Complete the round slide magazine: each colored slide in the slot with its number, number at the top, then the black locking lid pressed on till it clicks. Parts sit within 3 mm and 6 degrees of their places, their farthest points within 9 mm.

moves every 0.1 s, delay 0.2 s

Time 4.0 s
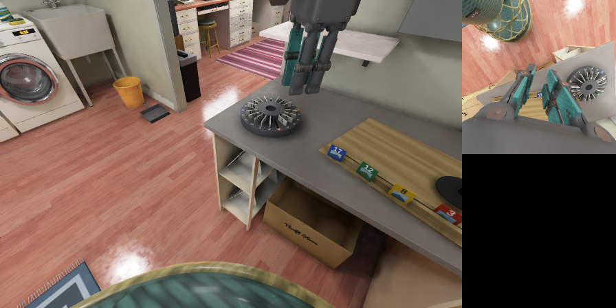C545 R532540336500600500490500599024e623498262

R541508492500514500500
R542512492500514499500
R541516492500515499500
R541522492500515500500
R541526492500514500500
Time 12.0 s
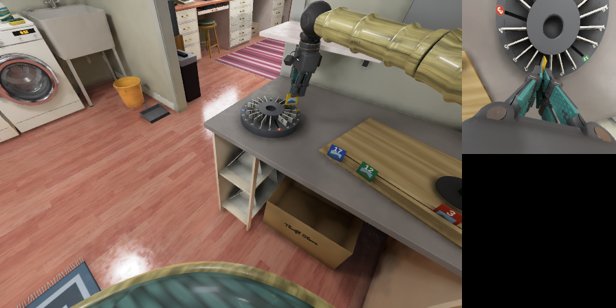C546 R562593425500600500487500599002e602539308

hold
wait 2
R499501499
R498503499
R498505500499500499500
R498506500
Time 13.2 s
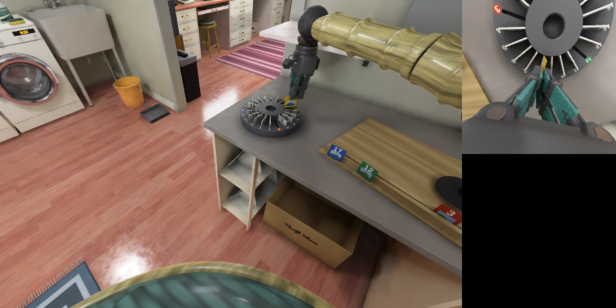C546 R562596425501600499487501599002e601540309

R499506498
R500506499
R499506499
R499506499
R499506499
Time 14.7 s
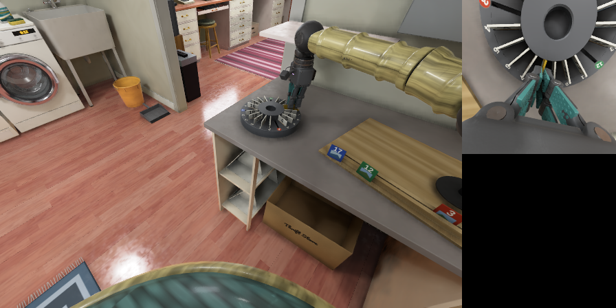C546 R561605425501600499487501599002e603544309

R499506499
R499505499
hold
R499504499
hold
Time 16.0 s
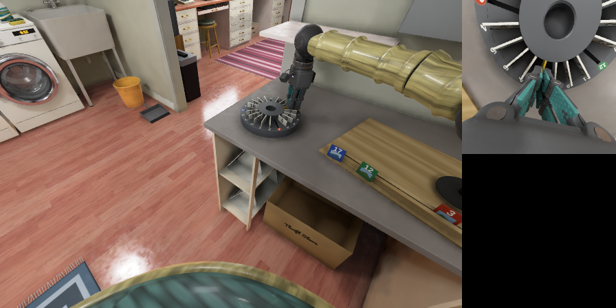C546 R561607425500600500487500599002e603546309

hold
R499497499
R500493499
R500485499
R500477497500501500500
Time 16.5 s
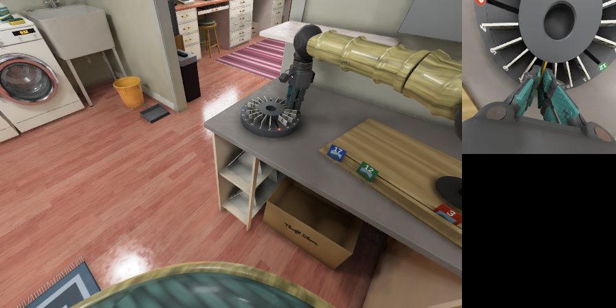C546 R561607425501600499487501599008e603545310

R503475491500504500500
R507479482500507500500
R513487472500511500500
R517494462500515500516
R520498456500517500500
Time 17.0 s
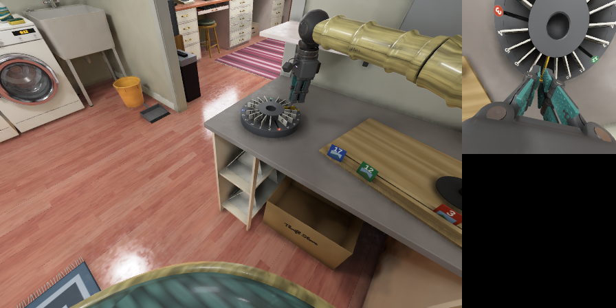C546 R563597421501600499493501600008e605539306

R521500453500518500500
R521500452499519500500
R521501452499519500500
R521500453500519501500
R521501453499519501500
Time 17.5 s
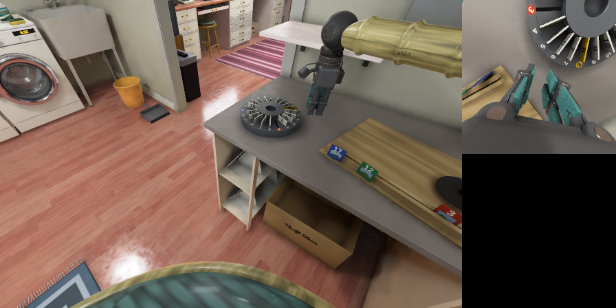C546 R573595398502600500524500597024e625532288

R522500452499519500500
R521500453499519500500
R521500452499519500500
R521501452499519500500
R521501453500519500500
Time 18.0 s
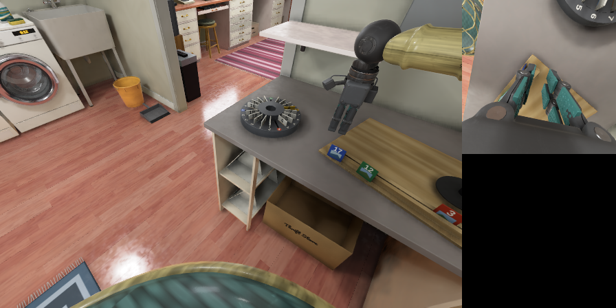C546 R584595373501600500556499583024e642527266

R521500453500519500500
R519501456499518500500
R517503462499515500500
R512507473499511500500e512511483
R507512483499507500500
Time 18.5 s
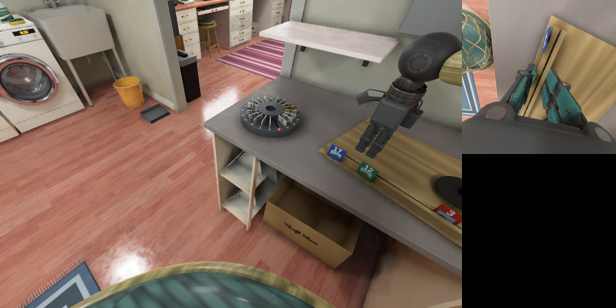C545 R595595349501600500580499559024e653524242

R503515492499504500500
R500511497
R499506499
hold
hold
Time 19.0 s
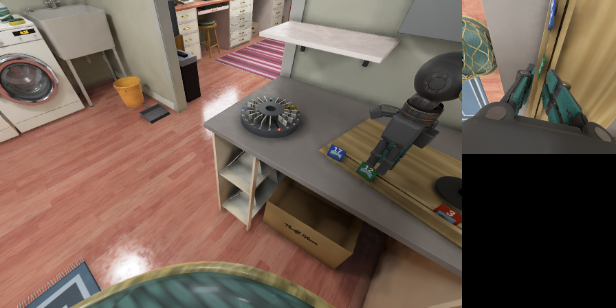C546 R599600340501600499587499549024e657526234

hold
R499502500
R500506500
R500511500
R499514500
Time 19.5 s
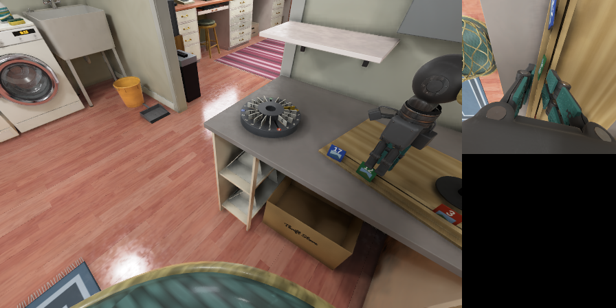C545 R599602341501600499587499549024e657527234

R499512499
R499508499
hold
R499501500
R499501500501501500476
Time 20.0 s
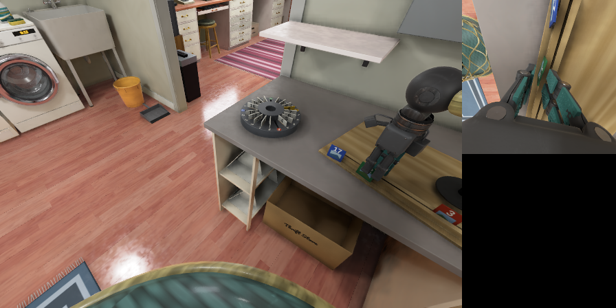C545 R599607341501600499587499549024e657529236

hold
R499500499500500500500
hold
hold
Re496496507
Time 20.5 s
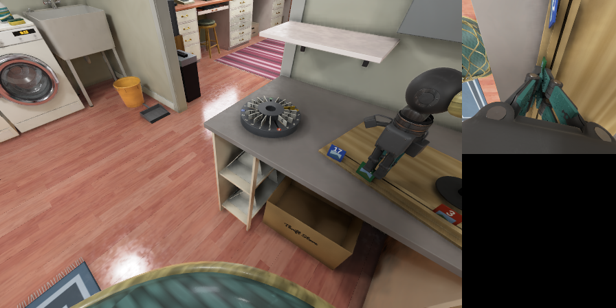C545 R599607341501600500587499549002e657529235

Re491485507
Re488480507
Re487480508
Re486480508
Re486480509
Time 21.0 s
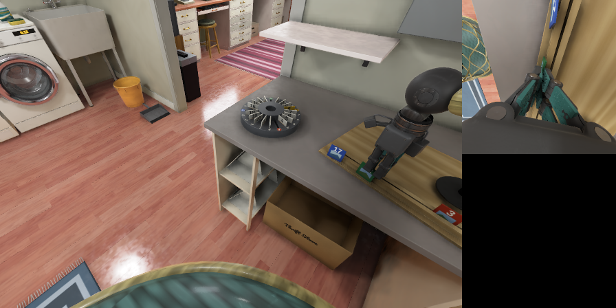C545 R599607341501600500587499549002e654522235

R499500499e485481509
Re484481510
Re484482511
R499498500e487487511
R499493500e494496508
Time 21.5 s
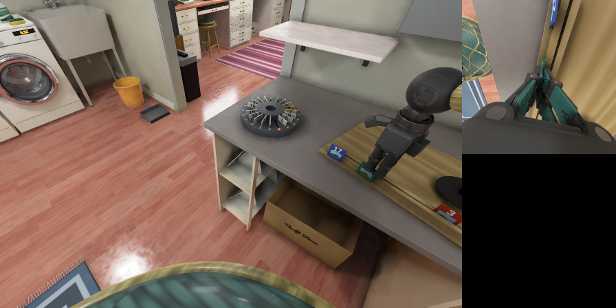C545 R599607341501600500587499549002e646508235

R500485499e498500505
R500476499
R497471503500497500500
R493471509500493500500
R489478517500488500500
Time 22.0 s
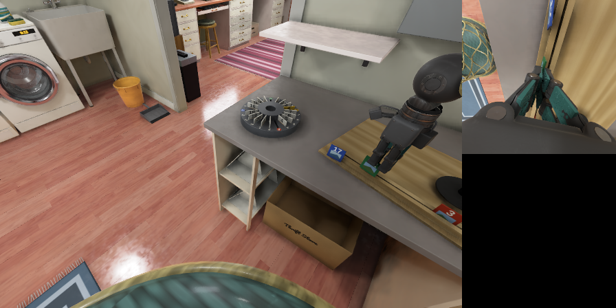C545 R599599341501600500587499549002e641501233

R486488524499484500500
R484496527500482500500
R483499528500481500500
R483500527501481500500
R483500528501481500500
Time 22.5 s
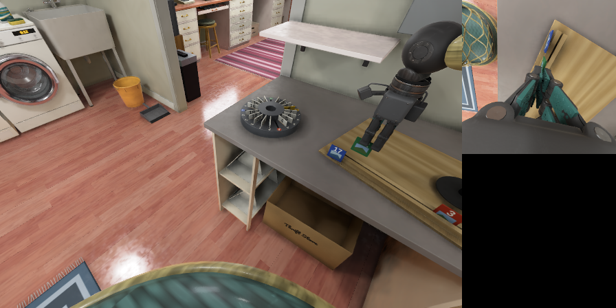C546 R593591352501600499571500570002e638500241

R484501527500481500500
R483501527500481500500
R483501527501481500500
R483500527501481500500
R483500527500481500500
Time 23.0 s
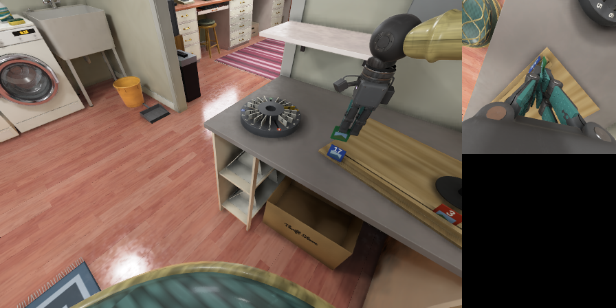C546 R584591368501600499542500591002e634505257

R484501528500481500500
R484501528501481500500
R484501527501481500500
R483500527501481500500
R483500527500481500500
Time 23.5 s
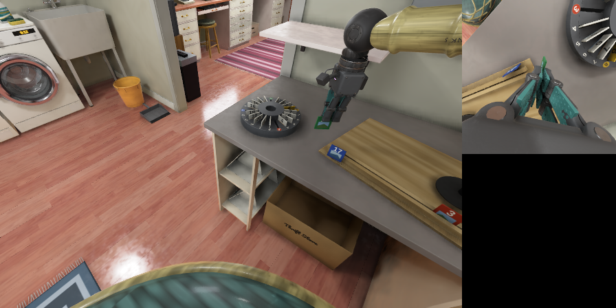C546 R576591383501600500507500600002e627512272

R483500527500481500500
R483501527501481500500
R484501527501481500500
R484500527501481500500
R483500527500481500500
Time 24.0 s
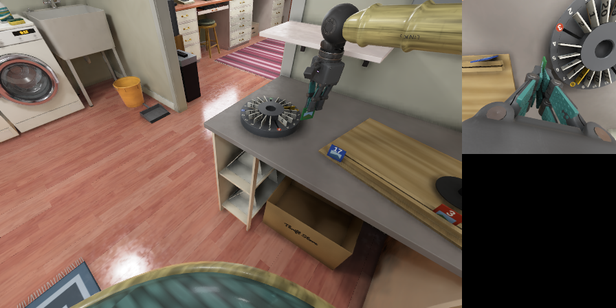C546 R568591399500600500471500596002e619519286

R483501527500481500500
R484501527501481500500
R484501527501481500500
R483500527501481500500
R483501527501481499500
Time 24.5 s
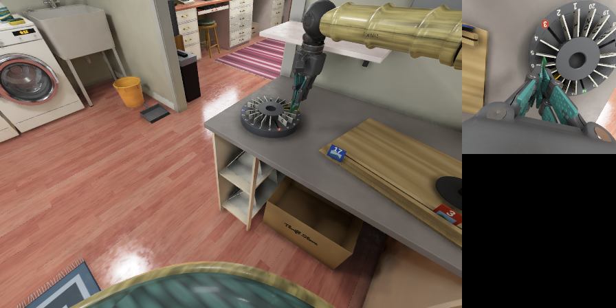C546 R560591414500600499439500579002e607526299

R484501527501481499500
R484500527501481500500
R483500527501481500500
R483500526501481500500
R483502526501481499500
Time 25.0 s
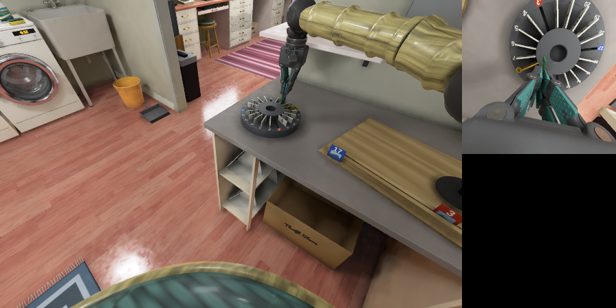C546 R552591429500600499415500553002e591534311

R484505526500481499500
R486507520500485499500
R490507511501490499500
R496505504502493500500e473531512
R499504500e482530509
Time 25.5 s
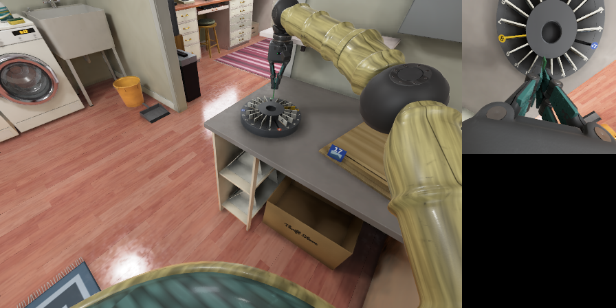C546 R544593443500600499403501523002e567544322

Re483522507
hold
hold
hold
hold
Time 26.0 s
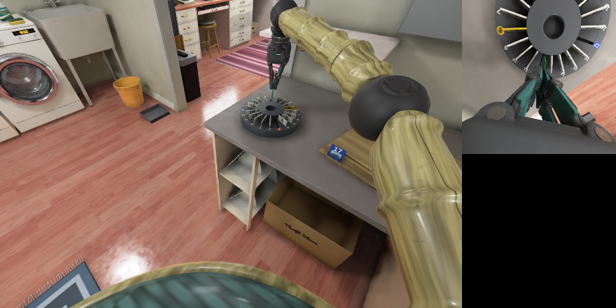C545 R543593444500600500402500519002e565550324

R498502496500500499500
R497504496500500498500e480518506
R497506496500500498500e482519506
R499508496e483516505
R500507496
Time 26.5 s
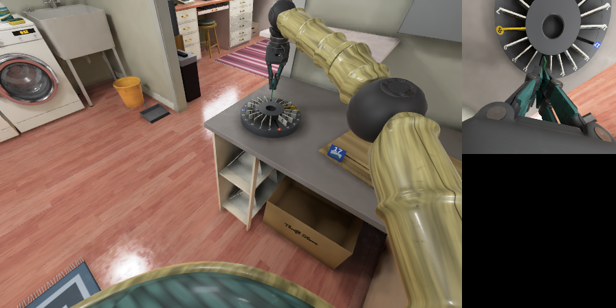C546 R543594444502600500402502519002e565551324

R499505496
R499506496
R499506497
R499506497
R499506497
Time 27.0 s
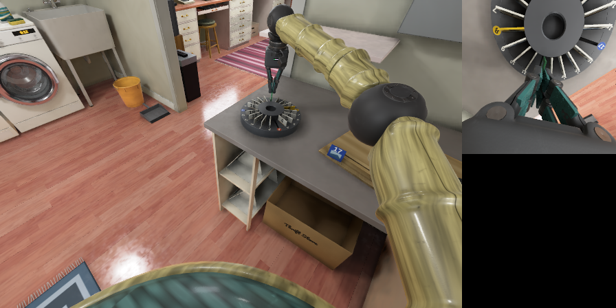C546 R543598444502600500402502519002e566553325

R500507497
R500507497
R499506497
R499506497
R499506497
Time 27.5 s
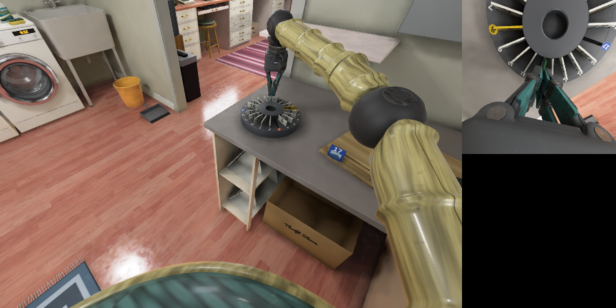C546 R543601444502600500402502519002e567555325

R500506498
R500506498
R499506497
R499506497
R500506497
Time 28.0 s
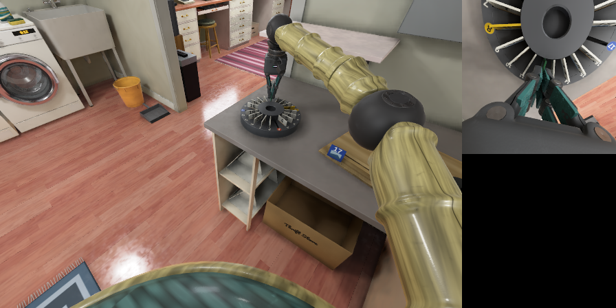C546 R543604444502600500402502519002e568557325

R500506498
R500506498
R499506497
R499506497
hold
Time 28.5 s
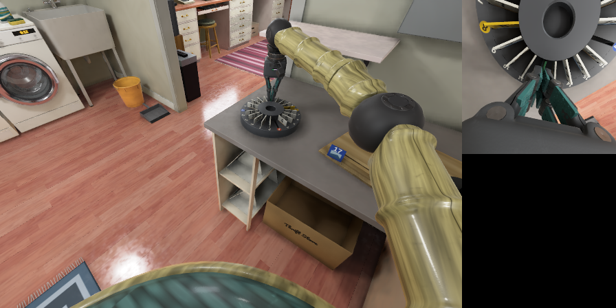C546 R543607444502600500402502519002e569558325

hold
hold
hold
hold
R500501497
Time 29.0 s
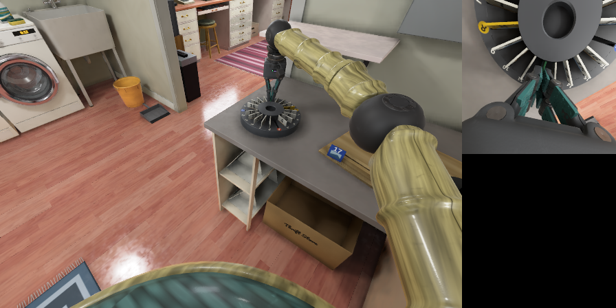C545 R543608444502600500402502519002e569558325

hold
hold
R499501498
R499501498500500500510
R499501498500500500503
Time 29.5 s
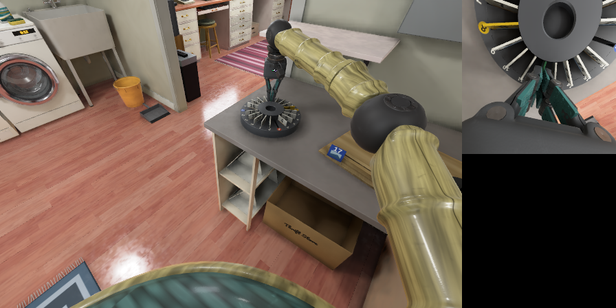C546 R543607444502600500402502519002e570558325

hold
hold
R500499497
R500496497
R500491497
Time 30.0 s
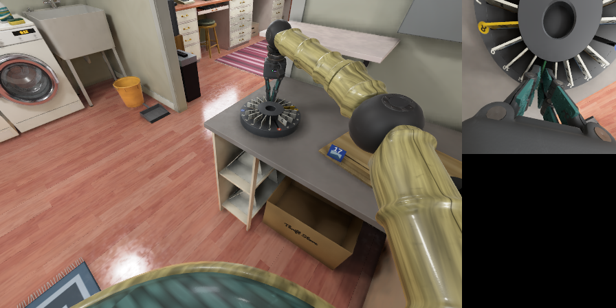C546 R543608444502600500402502519008e569559325

R500482496
R503475493500502500500
R509476484501507500500
R515483475501512500500
R522491466500516500500
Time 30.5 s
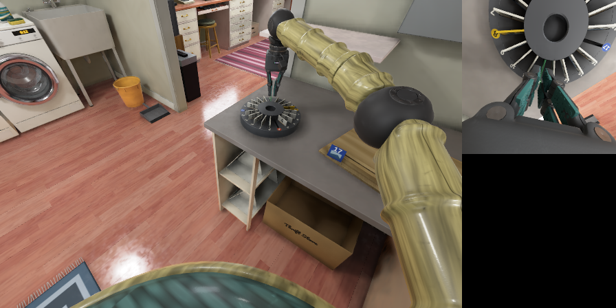C546 R544599442502600500402502521008e570555324

R524497461500519500516
R525500459500520500500
R526500458500520501500
R526500458499520501500
R526500458499520501500
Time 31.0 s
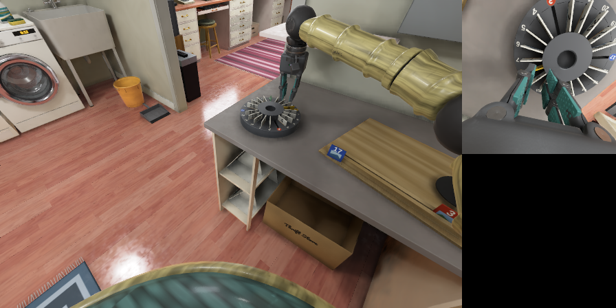C546 R555596424503600501414502551024e599549313

R526501458499520501500
R526501458499520500500
R526501458499520500500
R525501459499520501500
R526501459500521501500e532507472
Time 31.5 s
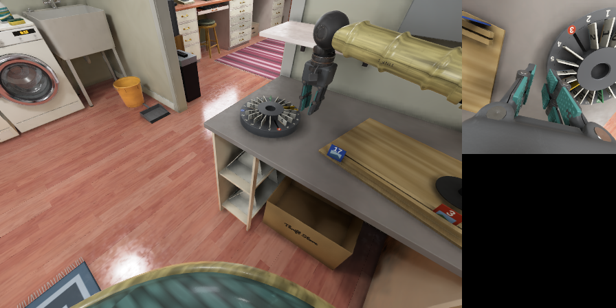C546 R569595401503600500438501579024e624547296

R526500458500521500500e530507471
R525500458499520500500
R525501459499520500500
R526501459499520500500
R526501458500520501500
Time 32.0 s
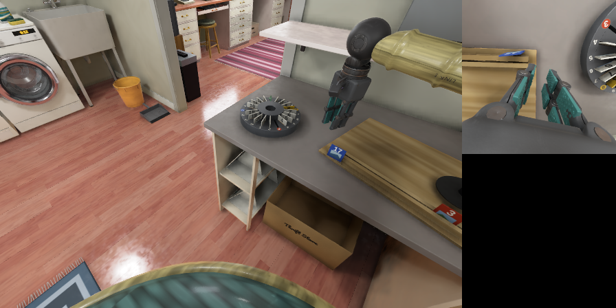C546 R583595379502600500471500596024e642546276

R525500458500520501500e524507465
R525500459499520500500e522509466
R525501459499520500500
R526501459500520500500
R526500458500520500500
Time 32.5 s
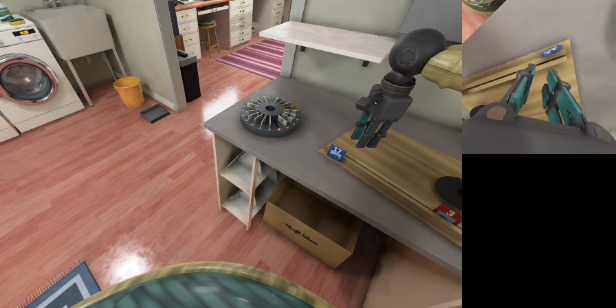C546 R596596357502600500508500600024e656546254

R525500459499520500500
R525500459499520500500
R525500459500520500500e513510461
R525500459500520500500
R526501459499520500500
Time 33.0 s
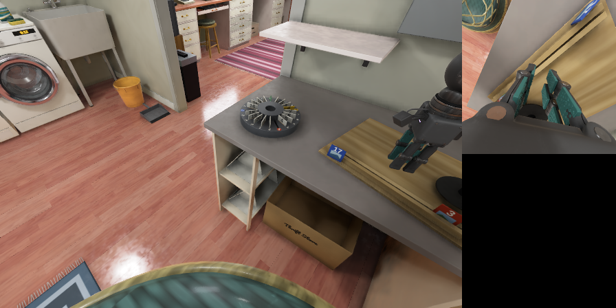C546 R610596335502600500544499590024e665546229

R525500459500520500500
R524500460500519500500
R523501463500518500500e504512467
R520502468499516500500
R514507477499511500500
